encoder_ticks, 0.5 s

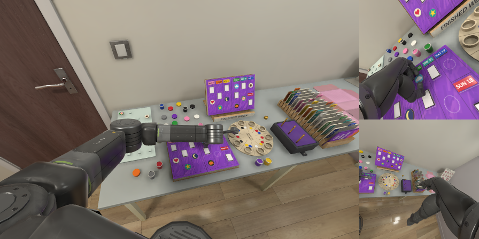R joints 6 132 31 99 123 -77 28, 366 -320 583, 0 0 -100, 100 0 0, 96, tips 15 -12 123, 21 106 124, 4 106 125, -13 107 122, -28 104 102. L joints 59 16 -83 83 24 -90 101, 516 68 23, -2 -1 -100, -84 -54 2, 9, tips 17 -30 106, 18 -64 108, 7 -43 73, -10 -40 65, -21 -39 59. Torso joints 331. Base. Head 20 46. Camera 75 26 644, 64 24 -72, 35 -94 -1
2117,3549,2404,3179,3452,1167,2369,96,15,-12,123,21,106,124,4,106,125,-13,107,122,-28,104,102,2717,2232,1105,2990,2326,1022,3192,9,17,-30,106,18,-64,108,7,-43,73,-10,-40,65,-21,-39,59,331,0,0,2048,2279,2566

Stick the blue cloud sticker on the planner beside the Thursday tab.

2117,3549,2404,3179,3452,1167,2369,96,15,-12,123,21,106,124,4,106,125,-13,107,122,-28,104,102,2714,2231,1104,2986,2323,1027,3193,9,17,-30,106,17,-65,108,7,-43,72,-10,-40,64,-21,-39,59,331,0,0,2048,2279,2566
